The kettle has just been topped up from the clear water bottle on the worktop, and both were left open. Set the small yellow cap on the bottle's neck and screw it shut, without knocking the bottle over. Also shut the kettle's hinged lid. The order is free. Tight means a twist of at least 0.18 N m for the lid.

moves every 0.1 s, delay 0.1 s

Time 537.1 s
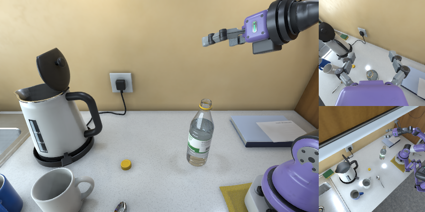C533 R532521349445541573582512555082

hold
R497502499498499501500
R491505498496498502490
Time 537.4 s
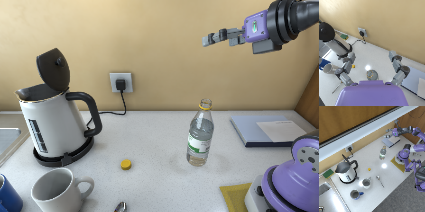C533 R531521349444542572582513556082

R484508496494496503500
R477511493491495503500
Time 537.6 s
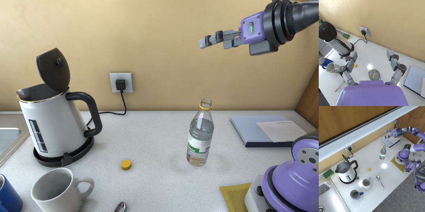C533 R529522349442543570581517557072

R472513491489495503491
R464518489486494502500
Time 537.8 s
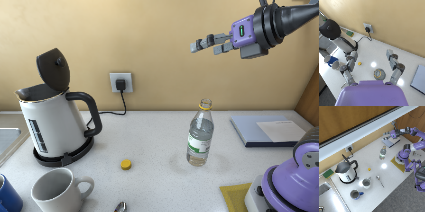C533 R522526347438548562577525559065

R456523487483493501491
R453529486481494499500
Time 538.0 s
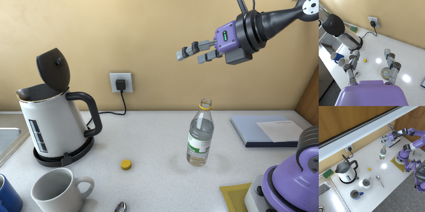C533 R515529345435553555575530559060

R454535486479496496496
R458540487479499492500
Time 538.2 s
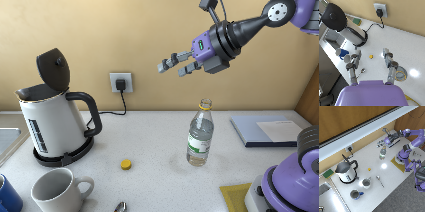C533 R504536342435562544573538557054

R463544488480501489500
R469546489481504487500
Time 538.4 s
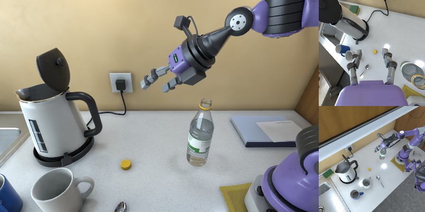C533 R495546339440573533576540550053

R473547491482506485500
R476548492484507484500
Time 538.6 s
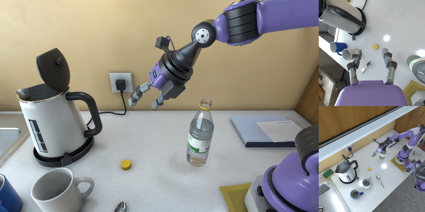C533 R489556337450583524583538542053

R480547493485508483500
R482546494487508483500
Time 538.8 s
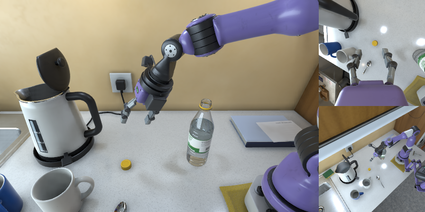C533 R484567335462591517589531533053

R481546495488509482500
R483543495490509483500
